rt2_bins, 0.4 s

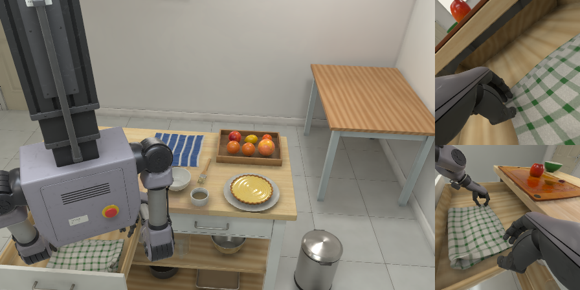R 310 -123 123, -25 37 -89, 92 37 -10, 36, tips 15 22 124, 23 72 126, 5 72 125, -11 40 66, -27 38 60. L 462 186 1, 0 0 -100, -91 42 -1, 18, tips 15 -30 124, 22 -63 125, 5 -63 125, -11 -40 65, -27 -37 59. Base. Camera -907 -3 1452, 74 -34 -58, -41 -91 2

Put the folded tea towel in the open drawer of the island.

0 128 128 128 128 128 128 159 128 128 128 128 128 128 128 128 128 128 128 128 128 128 128 128 128 128 128 128 128 251 128 127 128 128 130 128 128 130 128 128 128 126 128 128 126 128 128 128
